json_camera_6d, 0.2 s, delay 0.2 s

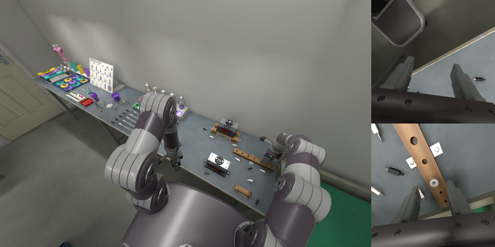R 535 239 835, -1 67 74, 72 -51 47, 50. L -63 249 760, 0 65 76, -31 -72 62, 70. Base. Camera 867, 0 -65 -76
{"right": {"position": [0.535, 0.239, 0.835], "rotation": [-0.698, -0.539, 0.472, 0.716, -0.512, 0.474], "gripper": 0.050}, "left": {"position": [-0.063, 0.249, 0.760], "rotation": [-0.952, 0.235, -0.196, -0.306, -0.721, 0.621], "gripper": 0.070}, "base": [0.000, 0.000, 0.000]}

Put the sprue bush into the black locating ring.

{"right": {"position": [0.535, 0.237, 0.837], "rotation": [-0.698, -0.540, 0.470, 0.716, -0.519, 0.466], "gripper": 0.050}, "left": {"position": [-0.063, 0.249, 0.760], "rotation": [-0.952, 0.236, -0.195, -0.306, -0.721, 0.622], "gripper": 0.070}, "base": [0.000, 0.000, 0.000]}
